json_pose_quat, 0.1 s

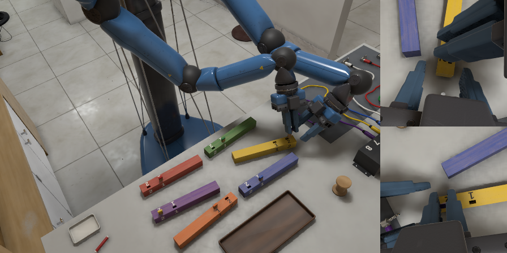R 613 79 894, 48 -22 -85, -42 -91 0, 12. L 628 112 867, -26 -65 -71, -92 40 -3, 50. Camera 970 -518 1688, -56 34 -75, 62 78 -10
{"right": {"position": [0.613, 0.079, 0.894], "rotation": [0.061, 0.939, -0.205, 0.269], "gripper": 0.012}, "left": {"position": [0.628, 0.112, 0.867], "rotation": [0.309, 0.503, -0.777, 0.218], "gripper": 0.050}}

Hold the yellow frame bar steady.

{"right": {"position": [0.612, 0.080, 0.893], "gripper": 0.000}, "left": {"position": [0.628, 0.112, 0.866]}}
